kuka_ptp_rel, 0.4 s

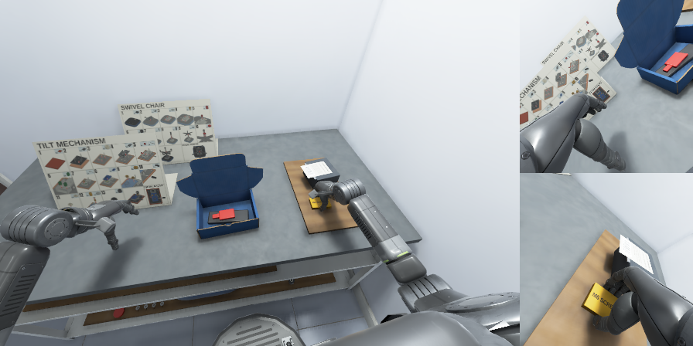R joints 9 32 -5 93 23 -62 16, 478 -374 788, 0 0 -100, 99 -14 0, 47, tips 15 13 125, 21 76 125, 4 75 126, -12 75 122, -27 88 110. L joints 15 43 -10 113 43 -77 9, 453 299 913, 0 0 -100, -97 26 0, 96, tips 15 10 124, 21 -102 125, 4 -104 125, -12 -105 122, -27 -100 105. Torso joints 348. Base. Head -14 45. Camera 74 -20 1442, 68 -17 -71, -24 -97 0

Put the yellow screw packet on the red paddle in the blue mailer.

R: GRIP(30.0)
R: SET_thumb({thumb_x 0.9, thumb_y 18.3, thumb_z -1.9})
R: SET_index({index_x 0.0, index_y -5.0, index_z -0.9})
R: SET_middle({middle_x -0.1, middle_y -0.8, middle_z -1.4})
R: SET_ring({ring_x 0.0, ring_y -1.4, ring_z 0.0})
